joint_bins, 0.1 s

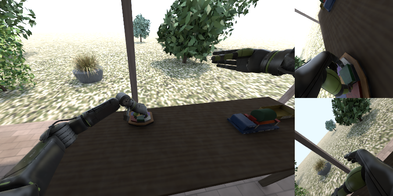R joints 65 49 -18 112 -114 67 -77, 534 -200 479, 40 90 -15, 91 -42 -8, 96, tips 15 -12 123, 21 106 124, 4 106 125, -13 107 122, -28 104 102. L joints 63 33 -63 82 73 -62 -41, 586 114 56, 27 13 -95, -25 97 7, 31, tips 15 -15 124, 15 -75 125, 6 -45 63, -10 -43 56, -22 -42 51. Torso joints 399. Base. Camera 109 10 566, 81 10 -58, 12 -99 0

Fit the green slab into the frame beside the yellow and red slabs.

128 128 128 128 128 128 128 255 128 128 128 128 128 128 128 128 128 128 128 128 128 128 128 128 128 128 128 128 129 128 40 128 128 128 128 128 128 128 128 128 128 128 128 128 128 128 128 128 128 128
